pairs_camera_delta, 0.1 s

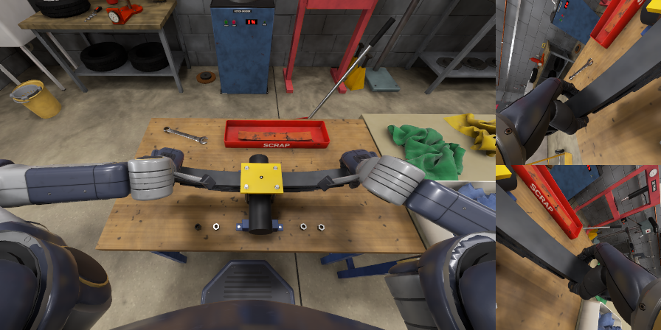R 302 36 550, 33 50 80, 0 -85 53, 32, tips 16 23 124, 24 71 125, 6 67 124, -10 42 56, -22 41 51. L -221 31 552, -34 50 80, -1 85 -53, 30, tips 16 -23 124, 24 -71 125, 6 -65 124, -10 -42 56, -22 -41 51. Base. Head 0 56. Camera 644, 0 -55 -83

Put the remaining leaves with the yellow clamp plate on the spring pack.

R: position x=-4 y=-1 z=-1 rotation rx=+0.9 ry=-0.2 rz=-0.4 grip=-15 thumb thumb_x=+1 thumb_y=+30 thumb_z=-9 index index_x=-2 index_y=-17 index_z=-4 middle middle_x=-1 middle_y=-11 middle_z=-5 ring ring_x=+0 ring_y=+0 ring_z=+0 little little_x=+1 little_y=+0 little_z=+1 | L: position x=+3 y=-1 z=+0 rotation rx=+0.9 ry=+0.3 rz=+0.1 grip=-15 thumb thumb_x=+2 thumb_y=-29 thumb_z=-10 index index_x=-2 index_y=+16 index_z=-4 middle middle_x=-1 middle_y=+13 middle_z=-5 ring ring_x=+0 ring_y=+0 ring_z=+0 little little_x=+0 little_y=+0 little_z=+0 | base forward=+0 left=+0 turn_left=+0.0
